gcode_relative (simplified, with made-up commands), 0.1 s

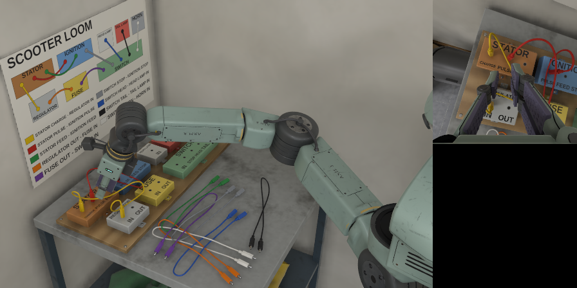R 916 126 101, 43 10 -89, 43 -89 11, 20. Base. Camera 67 708 892, 53 -64 -56, -77 -64 -1

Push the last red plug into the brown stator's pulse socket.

G91 G1 X2.6 Y-0.1 Z-0.4 A2.0 B-2.8 C-2.0 S20.2
